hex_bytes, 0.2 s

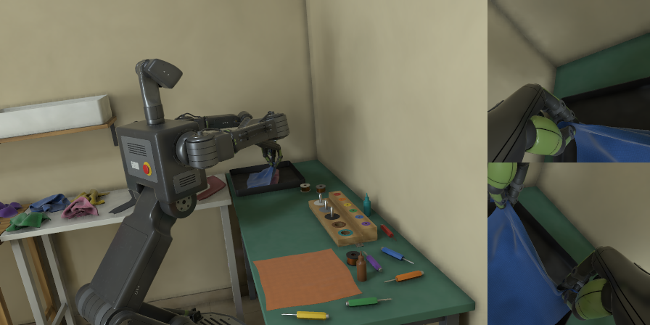R 62 550 1770, 0 100 4, 92 -2 39, 0, tips 13 46 121, 22 52 126, 3 57 124, -12 49 122, -27 50 109. L 67 554 1952, 4 100 -6, -87 0 -50, 0, tips 14 -48 121, 22 -57 127, 4 -60 123, -13 -53 122, -28 -55 109. Base. Camera 663, -4 29 96, 99 12 0

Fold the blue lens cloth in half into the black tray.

7D18488767EB7F2816FFF8008008008008008008008008008008008008008008008337A8887800800800FFF800800800800800800800800800800800800800800800800800800
